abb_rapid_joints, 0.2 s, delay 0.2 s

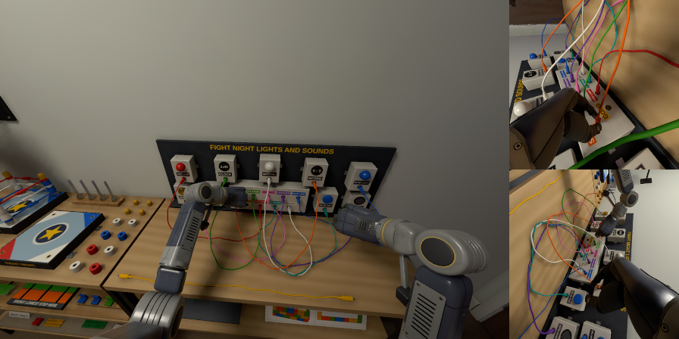R joints 24 28 -6 123 40 -97 -82, 497 -228 214, 73 -23 -65, 31 95 0, 7, tips 15 31 125, 15 63 125, 7 43 74, -10 40 66, -21 39 59. L joints 7 42 -11 72 38 -68 -108, 689 123 110, 79 10 -60, 0 98 17, 1, tips 13 -35 124, 16 -58 126, 7 -45 63, -10 -43 56, -22 -41 51. Torso joints 544. Base. Camera 123 7 626, 84 7 -54, 8 -100 0
T_ROB_R: MoveAbsJ [23.9,27.9,-5.9,122.9,39.9,-97.3,-81.8], vmax, fine, tool0;
T_ROB_R: g_MoveTo 7.3;
T_ROB_R: Set_thumb [14.9,30.7,124.7];
T_ROB_R: Set_index [15.4,63.1,125.3];
T_ROB_R: Set_middle [6.7,43.1,73.9];
T_ROB_R: Set_ring [-10.0,40.3,66.0];
T_ROB_R: Set_little [-21.3,39.2,59.5];
T_ROB_L: MoveAbsJ [6.6,42.2,-10.7,72.1,37.6,-67.6,-108.3], vmax, fine, tool0;
T_ROB_L: g_MoveTo 0.9;
T_ROB_L: Set_thumb [13.4,-35.4,124.2];
T_ROB_L: Set_index [16.4,-58.0,125.6];
T_ROB_L: Set_middle [6.9,-44.6,63.4];
T_ROB_L: Set_ring [-9.8,-42.7,56.3];
T_ROB_L: Set_little [-21.6,-41.4,51.3];
Set_torso [543.9];
Set_base [0.0,0.0,0.0];

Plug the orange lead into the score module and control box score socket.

T_ROB_R: MoveAbsJ [23.8,27.9,-5.9,122.8,39.9,-97.2,-81.8], vmax, fine, tool0;
T_ROB_R: Set_thumb [15.0,30.8,124.8];
T_ROB_R: Set_index [14.9,62.9,125.2];
T_ROB_R: Set_middle [6.6,43.5,73.1];
T_ROB_R: Set_ring [-10.0,40.3,66.1];
T_ROB_R: Set_little [-21.5,39.6,59.1];
T_ROB_L: MoveAbsJ [6.3,43.8,-10.6,69.5,37.9,-66.7,-108.8], vmax, fine, tool0;
T_ROB_L: g_MoveTo 0.0;
T_ROB_L: Set_thumb [14.8,-45.1,121.3];
T_ROB_L: Set_index [17.7,-46.9,121.9];
T_ROB_L: Set_middle [6.9,-44.6,63.2];
T_ROB_L: Set_ring [-9.9,-42.8,56.0];
T_ROB_L: Set_little [-21.3,-41.4,51.2];
Set_base [0.2,0.0,0.0];
